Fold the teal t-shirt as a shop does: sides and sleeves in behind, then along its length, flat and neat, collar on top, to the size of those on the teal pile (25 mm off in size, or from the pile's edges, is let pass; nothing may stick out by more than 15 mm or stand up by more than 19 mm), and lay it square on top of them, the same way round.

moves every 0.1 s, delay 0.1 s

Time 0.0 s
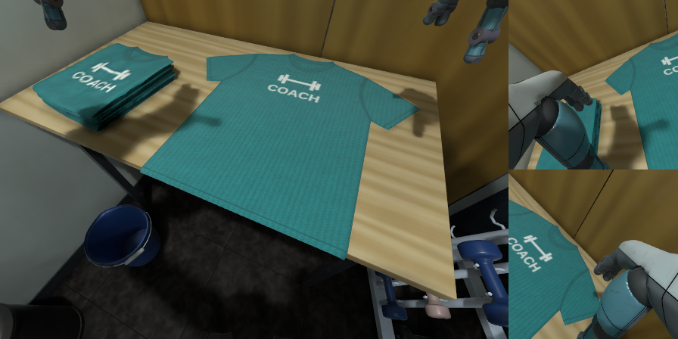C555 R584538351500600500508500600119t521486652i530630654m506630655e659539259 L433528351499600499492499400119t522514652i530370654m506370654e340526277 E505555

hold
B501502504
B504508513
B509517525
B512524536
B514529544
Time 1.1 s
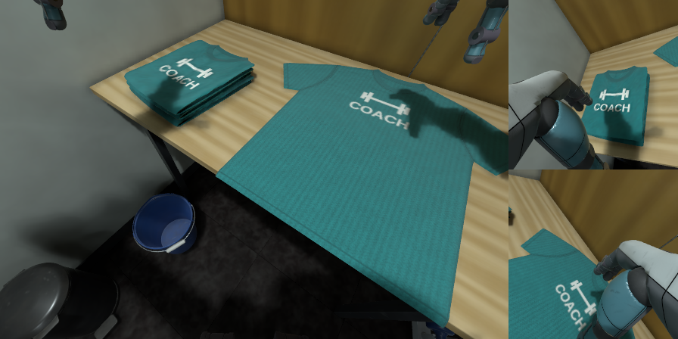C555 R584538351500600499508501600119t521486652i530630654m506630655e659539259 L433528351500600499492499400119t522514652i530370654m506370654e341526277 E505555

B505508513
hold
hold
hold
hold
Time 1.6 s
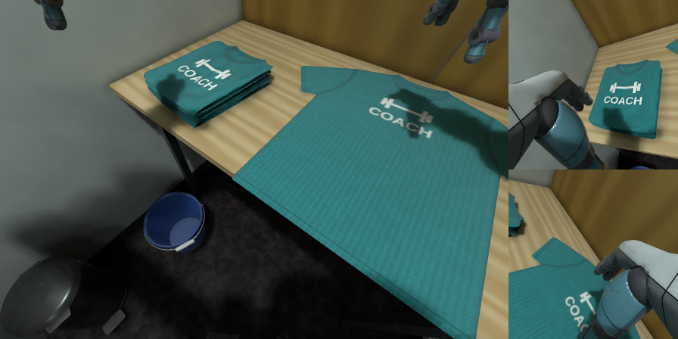C555 R584538351500600500508500600119t521486652i530630654m506630655e658539260 L433528351499600499492499400119t522514652i530370654m506370654e339526277 E505555

hold
hold
hold
hold
hold
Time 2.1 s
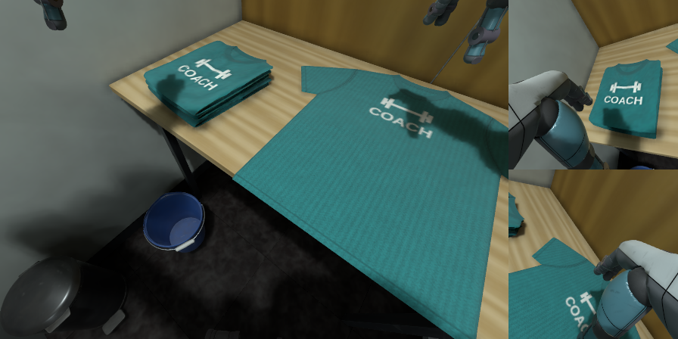C555 R584538351500600500508500600119t521486652i530630654m506630655e659539259 L433528351499600499492499400119t522514652i530370654m506370654e340526277 E505555

hold
E490499
E464497
E431494
E403491
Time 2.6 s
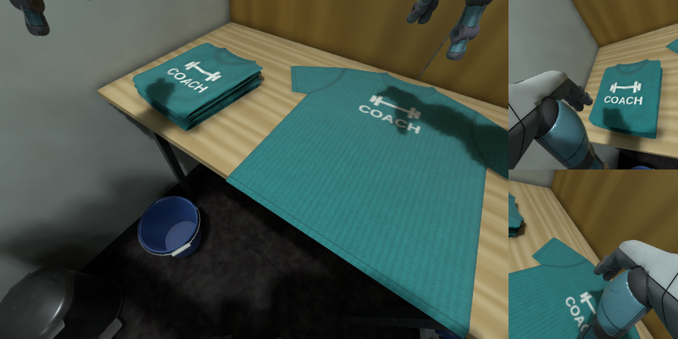C554 R569538360500600500495500600119t521486652i530630654m506630655e654540279 L419528342499600499505499400119t522514652i530370654m506370654e336526257 E498555

E392490
E401491
E429493
hold
hold
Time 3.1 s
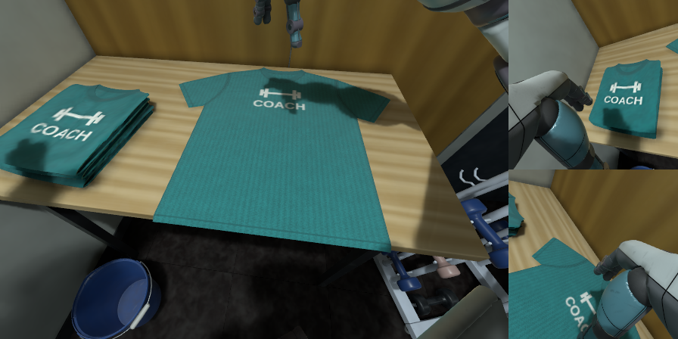C552 R505539378500600500451500587119t521486652i530630654m506630655e618540343 L379529294500600499549499413119t522514652i530370654m506370654e343527181 E471552

hold
hold
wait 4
R499501499499500501500
R497502497498500501500
R496503496497500502500
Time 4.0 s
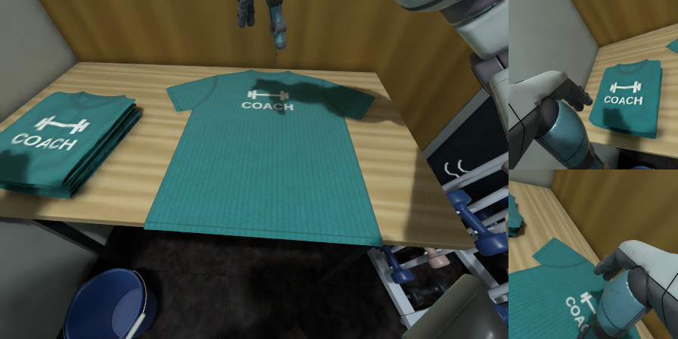C552 R502539378499600499450501586119t521486652i530630654m506630655e616541345 L378529292500600499551499414119t522514652i530370654m506370654e344527178 E470552

R494504494495500503500e503501499
R492505493493500505500e504499498
R490505490492499506500e504501498
R489506488491500506500e502502499
R488506486489500507500e501502499
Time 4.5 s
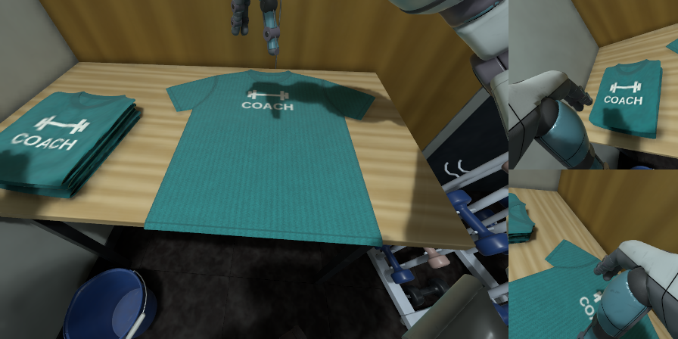C552 R497542373492599487449507586119t521486652i530630654m506630655e616541345 L378529292500600499551499414119t522514652i530370654m506370654e343527178 E470552

R487506485487500508500e503502498
R486505483485501509500e505501497
R485504481484502510500e504502497
R485502480482503510500e505504497
R484500479479503510500e503503498
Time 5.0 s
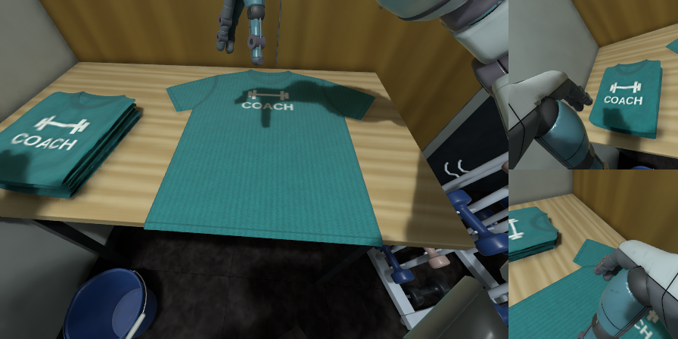C552 R490544364478591465448519583119t521486652i530630654m506630655e618542344 L378529292500600499551499414119t522514652i530370654m506370654e343527178 E470552

R484498479477504511500e504503497
R484495480476505511500e506503496
R485491480474506511500e506502496
R485487482472507511500e506503496
R485484485470508511500e505504496
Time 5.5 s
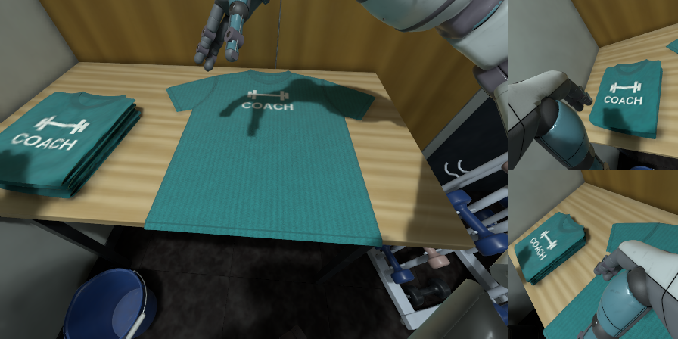C552 R479540349456558432449546572119t521486652i530630654m506630655e620543342 L378529292500600499551499414119t522514652i530370654m506370654e343527178 E470552

R486481489467509510500e505503496
R487478493465510510500e507503495
R489476499464511509500e507503495
R491474506462512508500e506503495
R492474513460512507500e507503495
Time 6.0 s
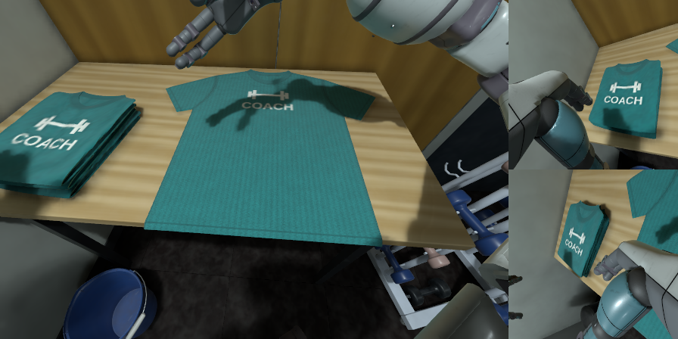C552 R471525345437500422449575542119t521486652i530630654m506630655e623545340 L378529292500600499551499414119t522514652i530370654m506370654e344527178 E470552

R493476520459512507500e507503495
R495479527458513506500e506504495
R498482535456513505500e508502494
R500487542455513504500e506503495
R503493547454513504500e505505495
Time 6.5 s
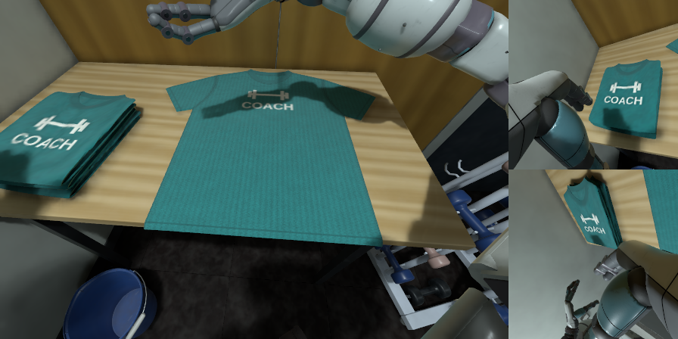C552 R468511361426444463444582489119t521486652i530630654m506630655e626546338 L378529292500600499551499414119t522514652i530370654m506370654e344527178 E470552

R505501551453513504500e507504494
R507507554453513504500e506501495
R507508553453512504500e504501497
R505506549452512505500e501502499
R501502543453511507500e496501503
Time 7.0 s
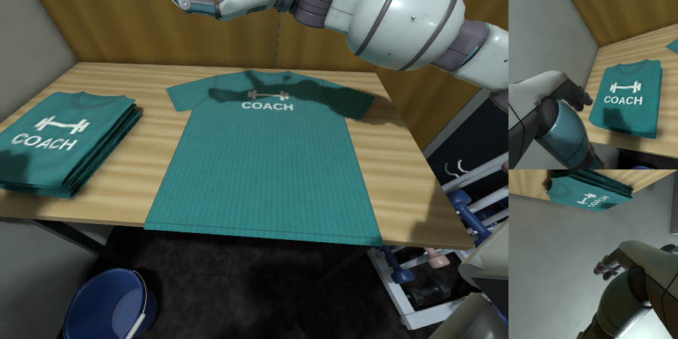C552 R471511390429436529433551446119t521486652i530630654m506630655e628547336 L378529292500600499551499414119t522514652i530370654m506370654e343527178 E470552

R496496534454510508500e493499506
R491495525454508508500
R489496516454507507500
R488501508455505506500
R488506501456504505500
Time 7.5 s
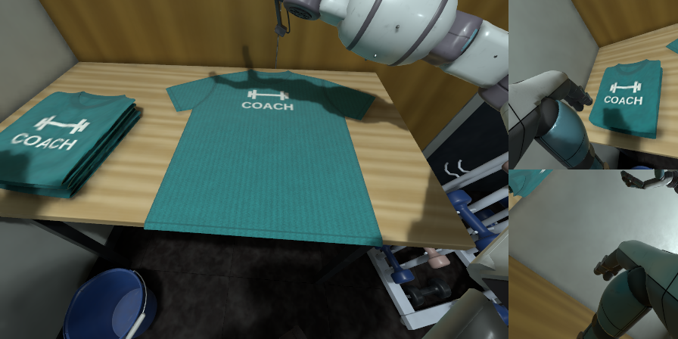C552 R468513410445487582420481443119t521486652i530630654m506630655e622546341 L378529292500600499551499414119t522514652i530370654m506370654e344527178 E470552

R488514496457504503500e487501509
R492522493459504501500e489502507
R496529492460504499500e490501506
R502533492462504497500e493500504
R505536491464503495500e497502502
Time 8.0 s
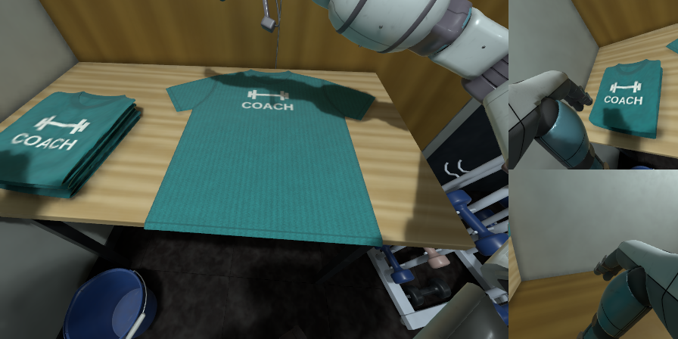C552 R464525408450544575418448476119t521486652i530630654m506630654e617547344 L378529292500600499551499414119t522514652i530370654m506370654e344527178 E470552

R507536488466503494500e496503502
R508534484468503494500
R509531481470502493500
R511526479471501492500
R512520481475501491500e497502502
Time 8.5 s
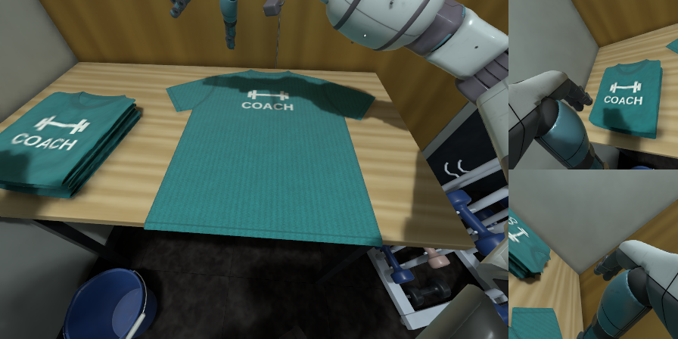C552 R469548397462587530412456516119t521486652i530630654m506630654e615548345 L378529292500600499551499414119t522514652i530370654m506370654e344527178 E470552

R514514487481501490500e495502503
R515509494487500490500e495501503
R515503501493500490500e493499504
R516501506497500489500e492498505
R516498508500499490500e491499505
